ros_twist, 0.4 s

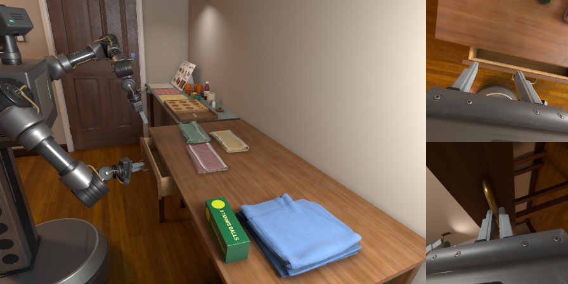R 496 4 676, 89 44 -16, -17 -1 -99, 10. L 545 157 883, 34 1 -94, 1 -100 0, 70. Base. Camera 380 -1192 1353, 37 84 -41, 93 -38 6

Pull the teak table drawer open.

right_twist: {linear: {x: -0.142, y: -0.003, z: 0.000}, angular: {x: 0.00, y: 0.00, z: 0.00}}
right_gripper: {position: 0.001}
left_twist: {linear: {x: 0.000, y: 0.000, z: 0.000}, angular: {x: 0.00, y: 0.00, z: 0.00}}
left_gripper: {position: 0.070}
cmd_vel: {linear: {x: 0.000, y: 0.000}, angular: {z: 0.000}}
